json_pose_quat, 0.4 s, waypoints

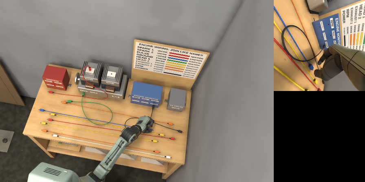R 626 -258 48, 11 -61 -79, 99 14 4, 10, tips 19 36 148, 21 77 150, 8 53 90, -14 49 79. Base. Camera 36 -247 1746, 43 8 -90, 30 -95 6
{"arm": {"position": [0.626, -0.258, 0.048], "rotation": [0.258, 0.624, 0.709, -0.202], "gripper": 0.010, "thumb": [0.019, 0.036, 0.148], "index": [0.021, 0.077, 0.150], "middle": [0.008, 0.053, 0.090], "ring": [-0.014, 0.049, 0.079]}, "base": [0.000, 0.000, 0.000]}

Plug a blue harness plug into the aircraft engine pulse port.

{"arm": {"position": [0.625, -0.259, 0.043], "rotation": [0.255, 0.614, 0.719, -0.202], "thumb": [0.020, 0.036, 0.148], "index": [0.021, 0.077, 0.149], "middle": [0.008, 0.053, 0.089]}, "base": [0.000, 0.000, -0.001]}
